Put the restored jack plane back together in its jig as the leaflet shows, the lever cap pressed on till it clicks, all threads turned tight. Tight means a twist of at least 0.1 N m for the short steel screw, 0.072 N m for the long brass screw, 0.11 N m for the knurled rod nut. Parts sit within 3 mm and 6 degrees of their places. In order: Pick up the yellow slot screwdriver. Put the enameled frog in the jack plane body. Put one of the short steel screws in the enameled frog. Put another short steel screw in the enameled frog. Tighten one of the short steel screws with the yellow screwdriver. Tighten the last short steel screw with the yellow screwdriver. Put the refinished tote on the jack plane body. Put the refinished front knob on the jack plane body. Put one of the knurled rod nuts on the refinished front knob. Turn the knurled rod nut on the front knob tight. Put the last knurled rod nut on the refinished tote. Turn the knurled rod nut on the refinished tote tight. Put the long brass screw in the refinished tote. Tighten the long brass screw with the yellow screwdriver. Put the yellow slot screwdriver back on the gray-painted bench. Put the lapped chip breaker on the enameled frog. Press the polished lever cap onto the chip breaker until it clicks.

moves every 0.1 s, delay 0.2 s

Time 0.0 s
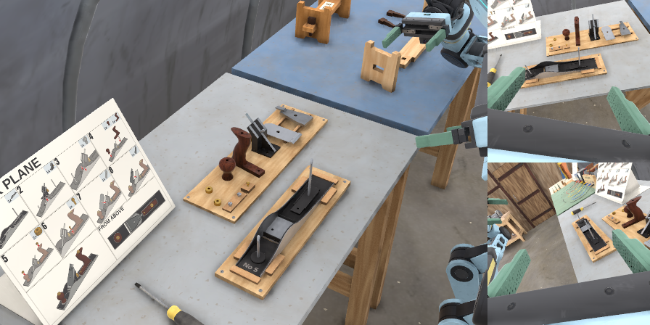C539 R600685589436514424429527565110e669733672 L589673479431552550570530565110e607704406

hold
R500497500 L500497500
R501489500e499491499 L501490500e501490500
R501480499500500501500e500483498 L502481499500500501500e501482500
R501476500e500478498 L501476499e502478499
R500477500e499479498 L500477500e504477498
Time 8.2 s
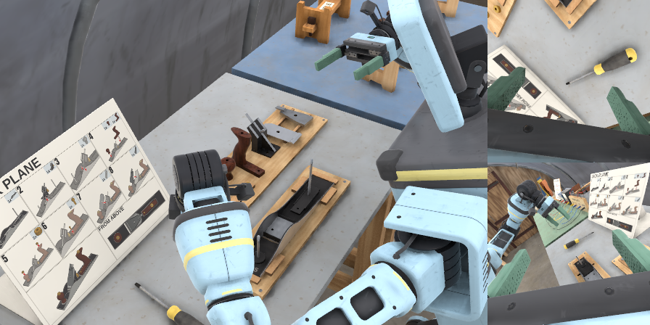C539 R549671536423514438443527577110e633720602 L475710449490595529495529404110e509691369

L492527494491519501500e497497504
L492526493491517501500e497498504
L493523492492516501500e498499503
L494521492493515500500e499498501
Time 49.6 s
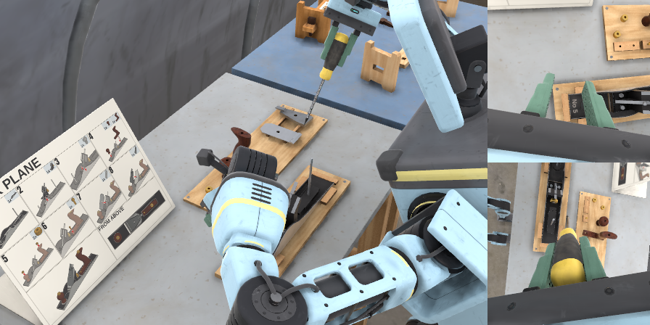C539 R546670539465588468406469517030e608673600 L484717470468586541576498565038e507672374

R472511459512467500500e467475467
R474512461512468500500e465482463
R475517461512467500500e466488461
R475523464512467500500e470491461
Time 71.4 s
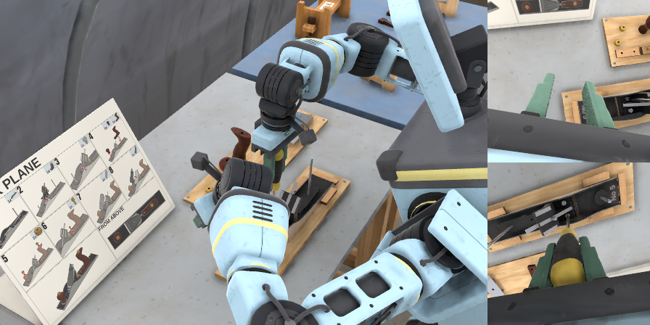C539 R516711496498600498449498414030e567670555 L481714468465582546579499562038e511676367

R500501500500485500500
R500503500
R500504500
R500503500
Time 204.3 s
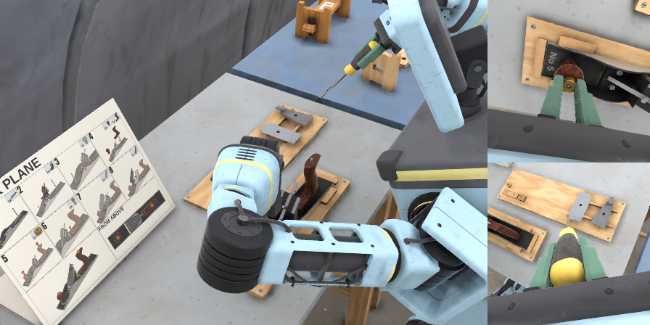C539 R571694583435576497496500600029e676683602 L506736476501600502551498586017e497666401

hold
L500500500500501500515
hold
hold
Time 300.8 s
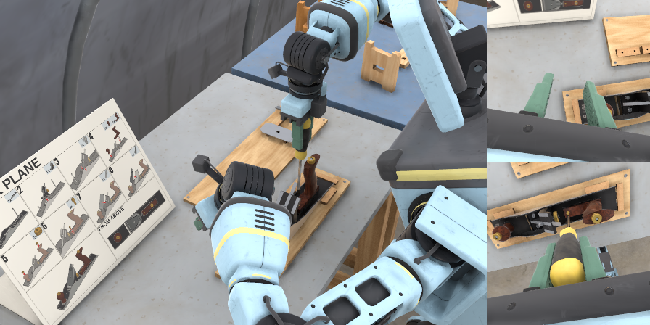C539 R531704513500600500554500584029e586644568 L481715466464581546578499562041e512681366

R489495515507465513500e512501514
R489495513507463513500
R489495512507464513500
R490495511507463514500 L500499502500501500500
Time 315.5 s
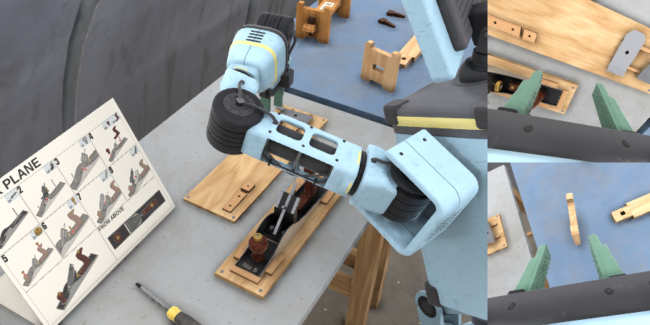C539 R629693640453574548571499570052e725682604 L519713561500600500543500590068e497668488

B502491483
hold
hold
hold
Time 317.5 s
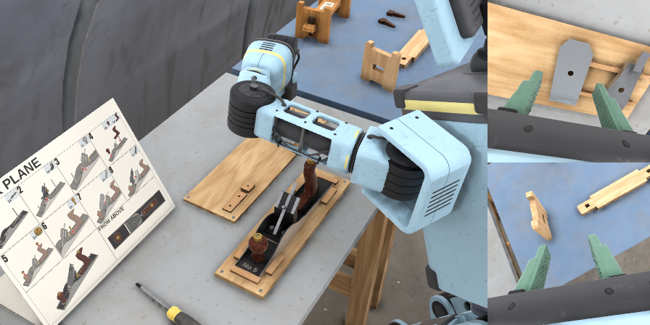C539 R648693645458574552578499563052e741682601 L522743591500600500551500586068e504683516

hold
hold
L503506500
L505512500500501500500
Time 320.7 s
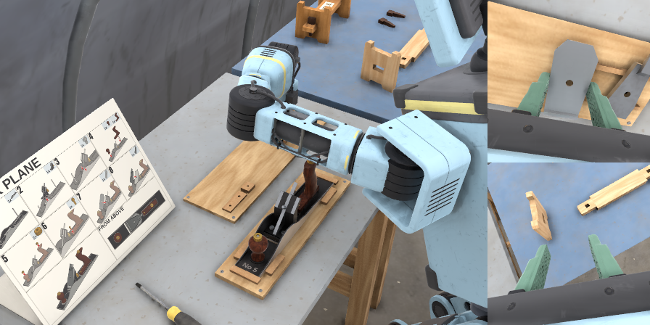C539 R648693645458574552578499563052e741682601 L523747590500600502554499584050e504684515

L489484456513522502500
L490489455512523502500
L490492454512523502500
L490492454513523502500
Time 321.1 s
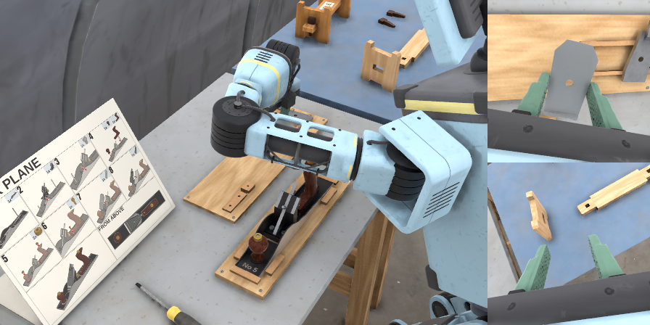C539 R648693645458574552578499563052e741682601 L520735575499598518574489567050e495681493

L491493454513522502500
L491494454512523503500
L491494454513523503500
L491494453513523502500
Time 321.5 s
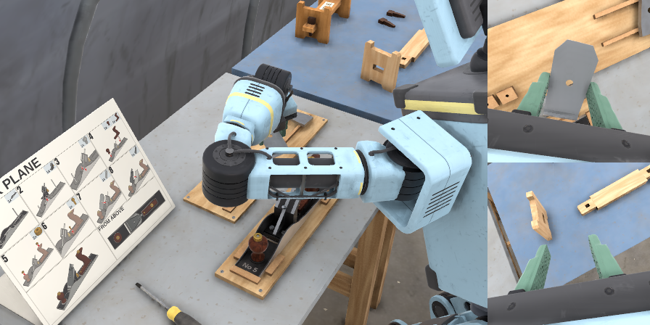C539 R648693645458574552578499563052e741682601 L516732555503593536592483535050e494685461

L492495453513523502500
L492496453513523502500e537510440
L491497453513523503500e539513448
L491498453513523503500e538515456
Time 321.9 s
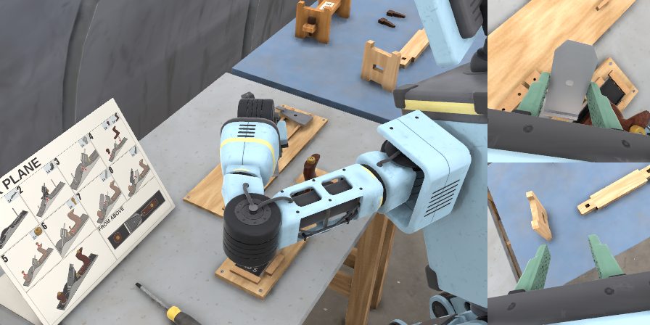C539 R648693645458574552578499563052e741682601 L512729534514585551599485498050e506688429

L491501455512522502500e535514467
L493504459511520502500e528513478
L495504469508516502500
L496503480505511502500
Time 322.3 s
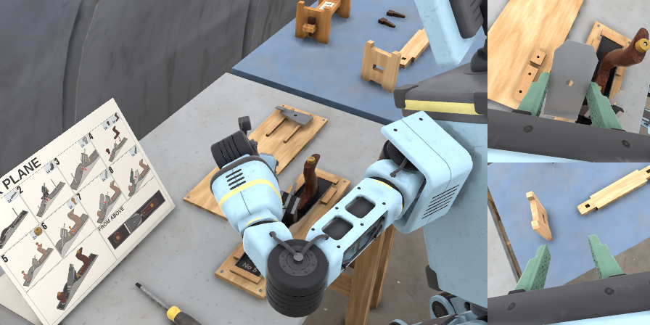C539 R648693645458574552578499563052e741682601 L509729513528575560593494463050e523694410

L498502490
L499500497500502500500
hold
L500500501500500500500
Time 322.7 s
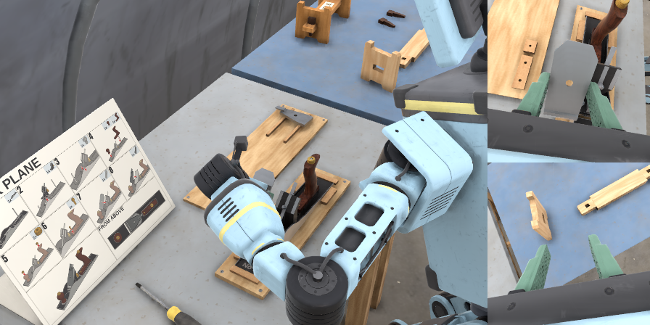C539 R648693645458574552578499563052e741682601 L507730503536571561585500448050e529697405

hold
L501500499
L506501495
L514503491
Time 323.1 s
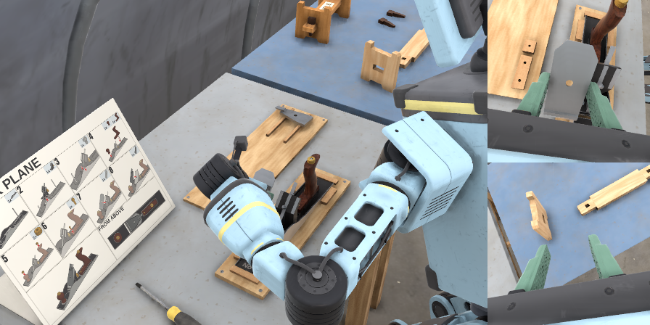C539 R648693645458574552578499563052e741682601 L507730503537571560585500448050e529697406

L524505485
L529507483e531507482
L523511491e520508491
L512515502e505504498
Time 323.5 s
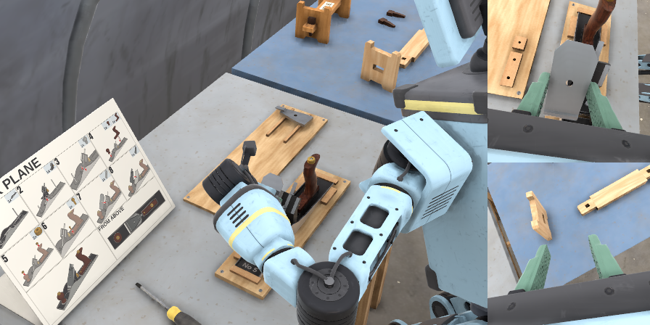C539 R648693645458574552578499563052e741682601 L513732499537571560585500448050e535698402

L505513506e498498500
L504508506e497498501
L503503503
hold
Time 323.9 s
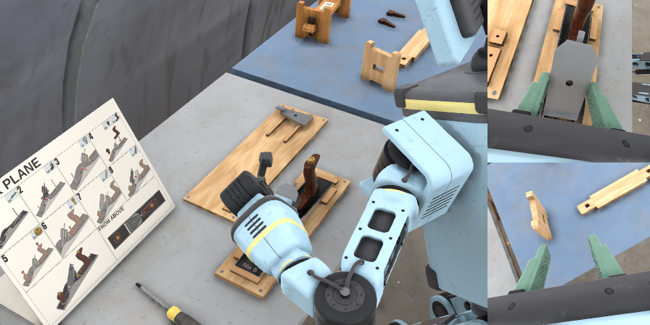C539 R648693645458575552578499563052e741682601 L520737498537571560585500448050e540699399

hold
hold
L501502503
L502504504
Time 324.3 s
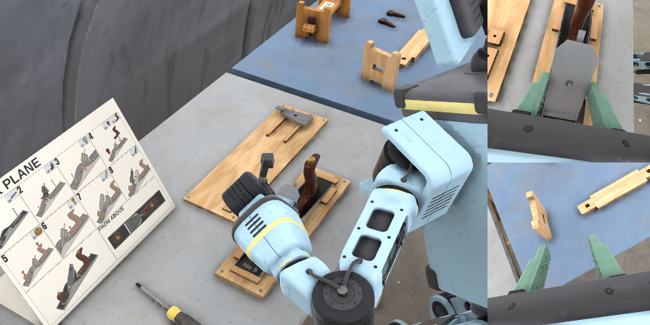C539 R648693645458574552578499563052e741682601 L521738499537571560585500448050e539699400

L502503503
hold
hold
L500500501500500500513
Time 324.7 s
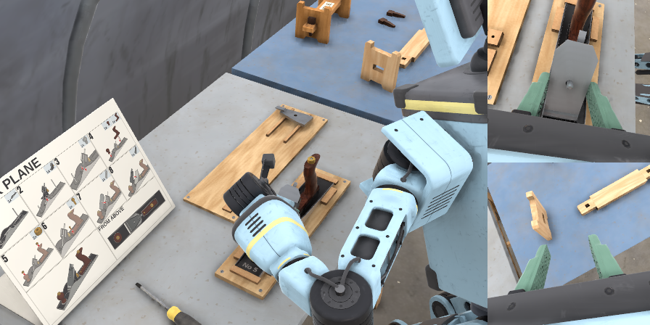C539 R648693645458574552578499563052e741682601 L521740500537571560585500447050e539699400

hold
hold
hold
L498497497
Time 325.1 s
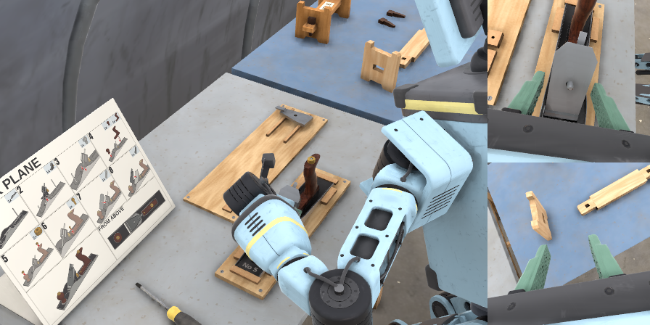C539 R648693645458574552578499563052e741682601 L521740500537571560585500447063e538699400

L495491493
L494483495499497500500
L494473503496493500500
L497469517493489499500e483491508
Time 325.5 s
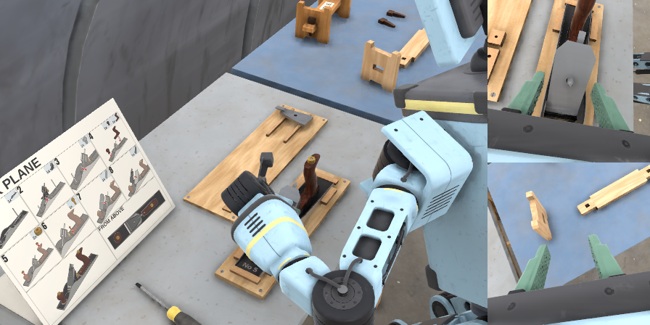C539 R648693645458574552578499563052e741682601 L520737498536571560585500448063e539699400

L502471532491486498500e468488518
L506477542490484499500e458483527
L508484547490483499500e452483537
L509489549490482498500
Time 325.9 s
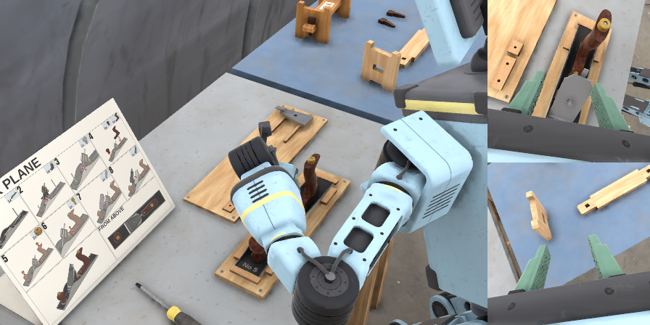C539 R648693645458574552578499563052e741682601 L520724508527577558593494464063e532695403

L508493550490482498500
L508498549490482498500
L508501550491482499500
L508503550491482499500
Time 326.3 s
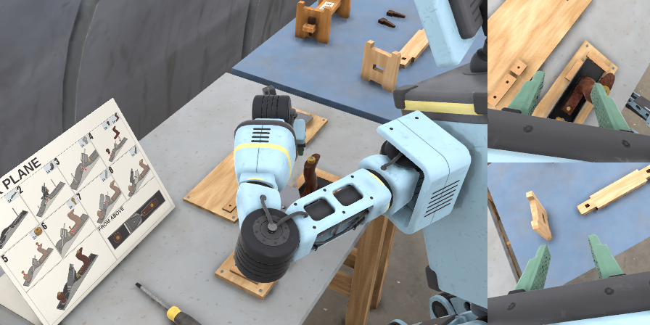C539 R648693645458574552578499563052e741683601 L523720530516585550599487491063e509688424

L509503550490482498500e477491579
L509504550490483498500e486488576
L509505549490483499500
L510507549490483499500
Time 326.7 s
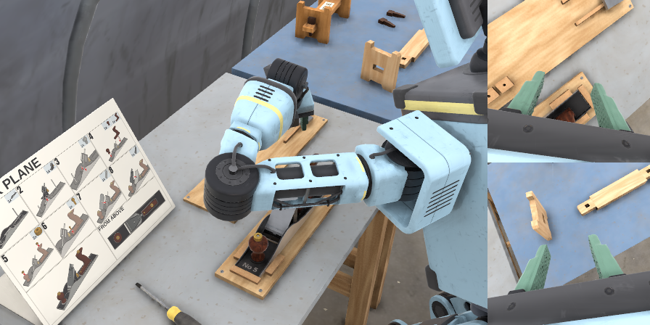C539 R648693645458574552578499563052e741683601 L526721552507591540597485520063e495685457

L510508549490483499500
L509511548491483499500
L510514548491483499500
L509518545490483498500
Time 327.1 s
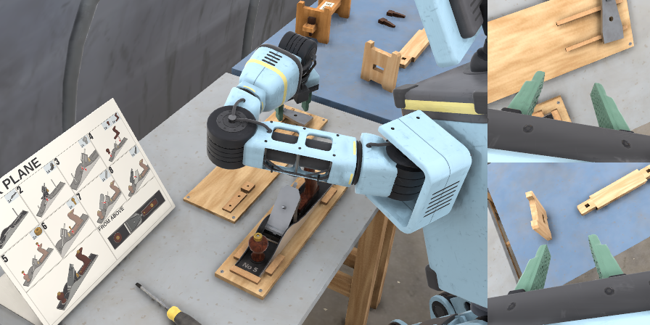C539 R648693645458574552578499563052e741682601 L530724574500597526588487546063e494681489

L509523543490483498500
L509526540491483499500
L508529536491484499500
L506525530493488499500
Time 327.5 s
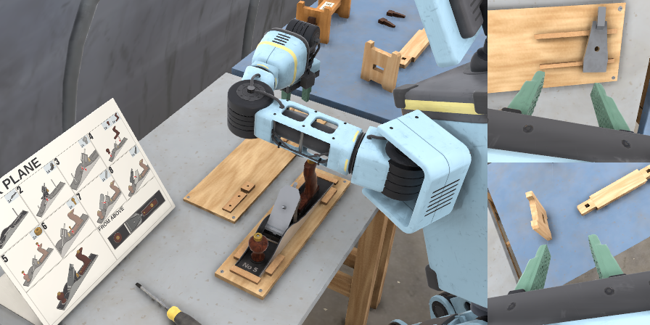C539 R648693645458574552578499563052e741682601 L534733594499599510572494569063e504683515

L504519521496491499500
L502511511498495499500
L500505504
hold
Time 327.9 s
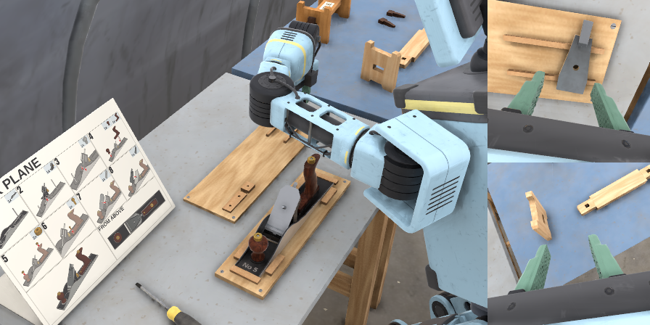C539 R648693645458574552578499563052e741682601 L536742606500600500559500581063e515687531

hold
hold
L504505500
L507510501
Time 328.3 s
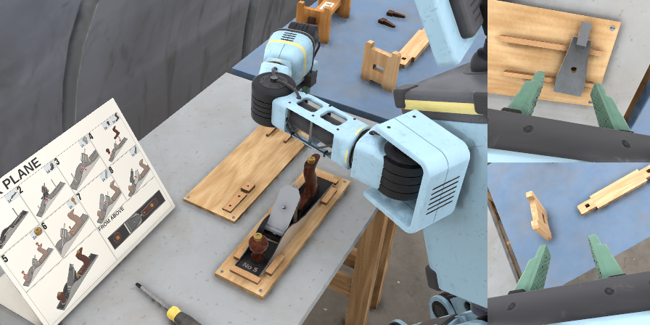C539 R648693645458574552578499563052e741682601 L536743606500600500559500581063e517688532

L506515501
L503517500e501505501
L501517499
L500513500
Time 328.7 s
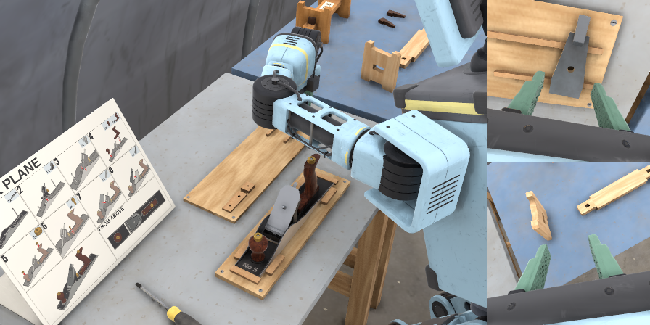C539 R648693645458574552578499563052e741682601 L538748607500600500559500581063e517690533

L500508500
hold
hold
L500500500500500500460
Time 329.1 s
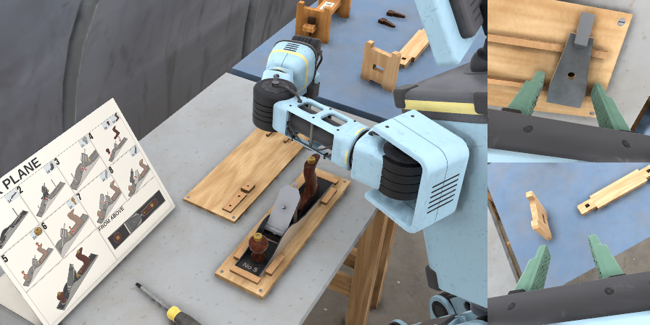C539 R648693645458574552578499563052e741682601 L539753607500600500559500581063e517692533

L500500500500500500460
L500500500500500500460
L500500500500500500490
L500500500500500500490
L500500500500500500490
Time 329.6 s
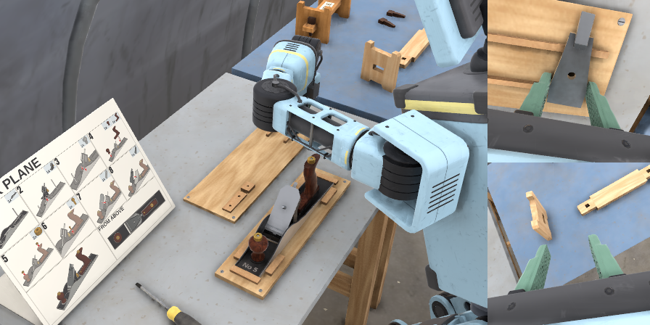C539 R648693645458574552578499563052e741682601 L539753607500600500559500581046e517692533

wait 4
L500492500
L499481499
L498468495502502500500
L496460487503506500500
L492459477506510501500
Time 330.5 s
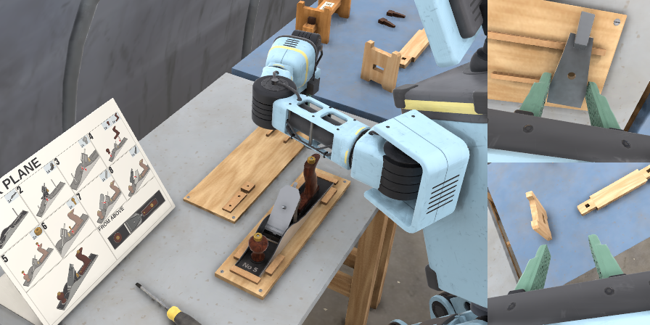C539 R648693645458574552578499563052e741682601 L538747606500600501559500580046e517690533

L489463468508514502500
L488468461510517502500
L487474457510517501500
L486480455510517501500
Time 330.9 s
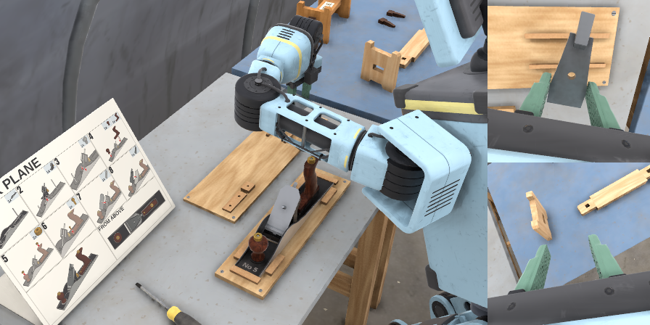C539 R648693645458574552578499563052e741682601 L535730595498599512573493568046e508682521

L486485454510518501500
L487489452510518501500e482501434
L487492450510518501500
L487494451510518502500
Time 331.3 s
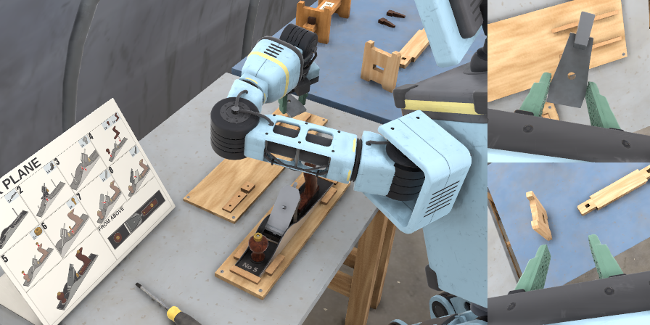C539 R648693645458574552578499563052e741682601 L529722575501596528588486545046e496681496

L486496451510517502500
L486497451510517501500
L487497451510518501500
L487498450510518501500
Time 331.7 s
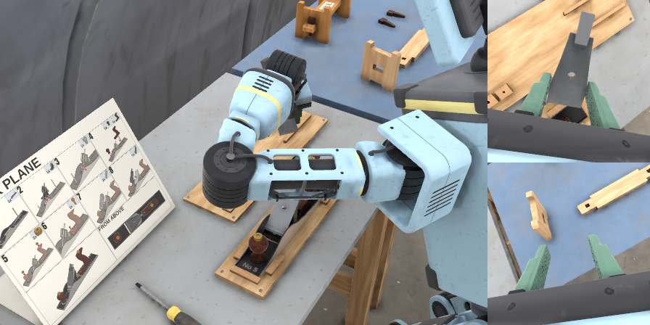C539 R648693645458574552578499563052e741682601 L524719553507591542597485518046e493684463

L487500451510517501500
L488503451510518501500e539508434
L488506452511518502500
L488511453511518502500
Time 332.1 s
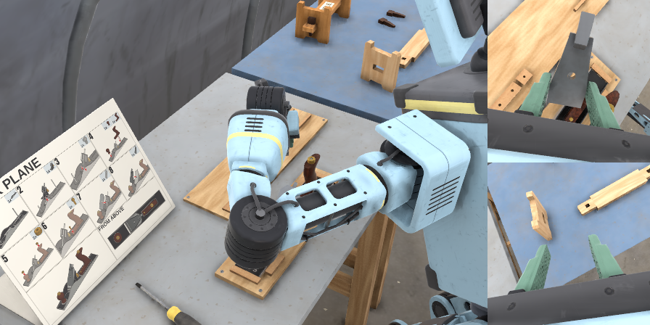C539 R648693645458574552578499563052e741682601 L518719531517584552599487489046e505686430

L488516454510518502500
L489522458510517501500e535512472
L490523463509515501500e528514480
L493519472507512502500
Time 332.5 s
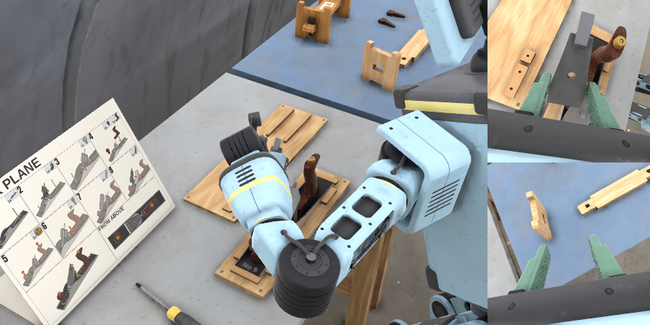C539 R648693645458574552578499563052e741683601 L514725510529575559592494462046e525690408

L496513482505508501500
L498506492502504501500
hold
L500500500
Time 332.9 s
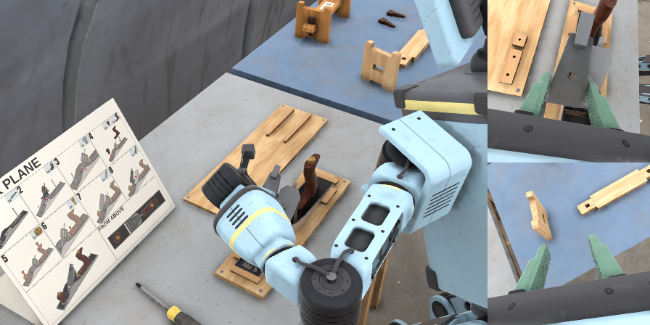C539 R648693645458574552578499563052e741682601 L511733499537570561586500448046e534695402

hold
L501500499
L505500496
L509502492500501500500
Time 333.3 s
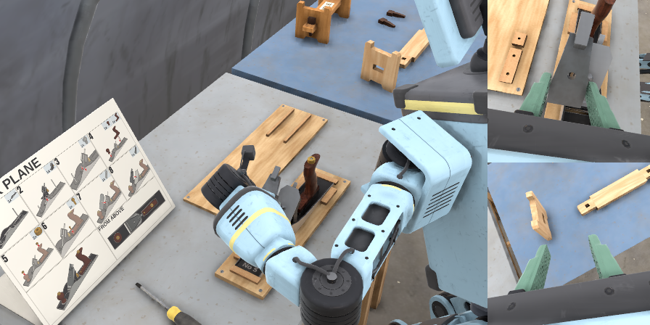C539 R648693645458574552578499563052e741682601 L511733499537571561585501448046e534695402

L514506489
L518509490
L514511496e511504495
L507512503
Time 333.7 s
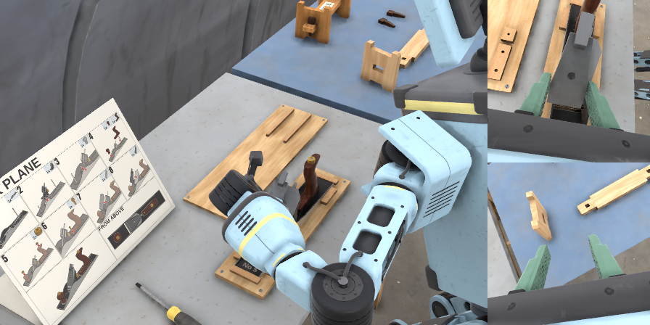C539 R648693645458574552578499563052e741682601 L516735495537571560585501447046e538695400

L504509506
L503506505
hold
hold
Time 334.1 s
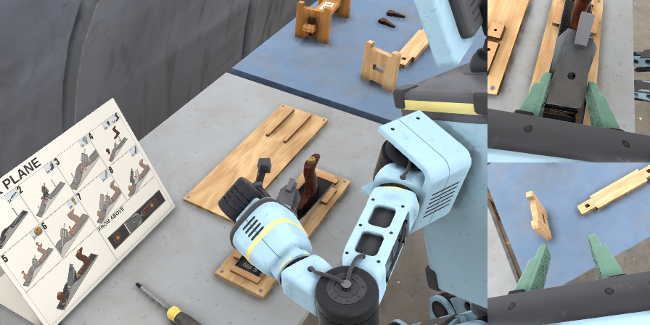C539 R648693645458574552578499563052e741683601 L519740496537571560585500447046e540695399

L500500500
hold
hold
L501501502
L502503503
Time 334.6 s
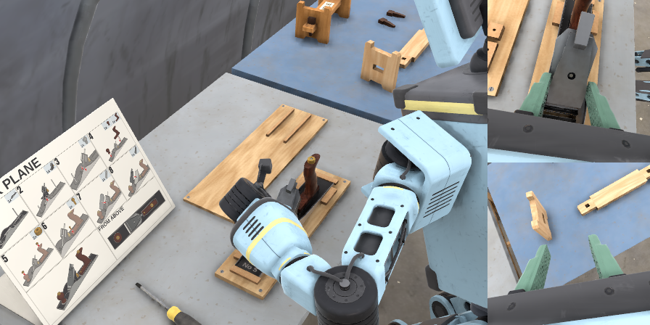C539 R648693645458574552578499563052e741683601 L520740497537571560585501447046e540695399

L502504504
L502503504
L503505504
L504506505
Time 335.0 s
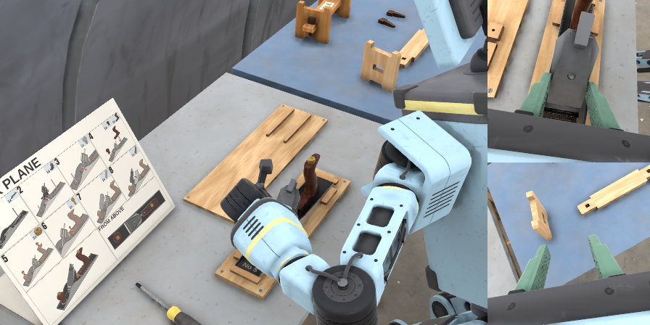C539 R648693645458574552578499563052e741683601 L520741497537571560585501447046e539695399

L504506505
hold
L503505504
hold
